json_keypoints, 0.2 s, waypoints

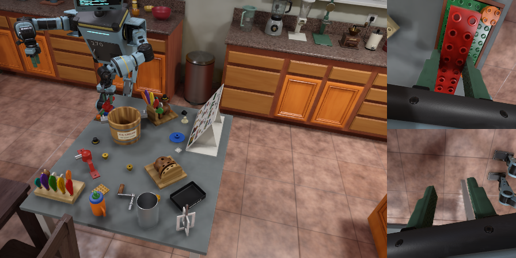R 541 -257 283, 0 -1 -100, -95 -31 0, 44. L 577 251 116, 0 1 -100, 2 -100 -1, 31. Base. Camera 1998 1103 1202, -76 -14 -63, -23 97 7
{"right": {"points": [541.0, -255.9, 402.6, 571.1, -247.1, 282.5, 510.5, -266.6, 282.7]}, "left": {"points": [576.1, 250.4, 235.5, 577.2, 225.8, 115.3, 576.1, 276.7, 115.7]}, "base": [0.0, 0.0, 0.000]}

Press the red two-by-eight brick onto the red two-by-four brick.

{"right": {"points": [541.0, -255.8, 402.4, 571.1, -247.0, 282.3, 510.4, -266.5, 282.6]}, "left": {"points": [575.3, 246.4, 214.5, 576.3, 235.7, 94.5, 576.4, 257.0, 94.5]}, "base": [-0.1, 0.0, 0.000]}
